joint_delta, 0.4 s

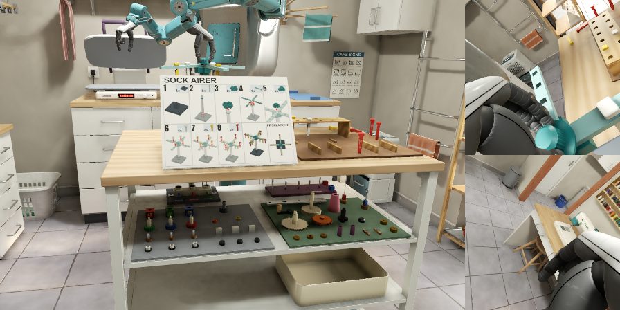R joints -15 65 30 128 61 -77 23, 377 -421 1235, 5 0 -100, 100 0 5, 27, tips 15 18 124, 15 76 125, 6 44 75. L joints 96 16 -109 65 121 -108 -149, 432 160 1194, 0 0 -100, 96 -28 0, 27, tips 15 -25 125, 24 -67 126, 7 -68 126. Torso joints 532. Base. Camera 1550 1126 1208, -78 -57 -27, -59 80 2

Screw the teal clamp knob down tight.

R500500500500500500500499t500500500m500500500 L500500500500500500500482t501478493i499510497m499511495 B500500500
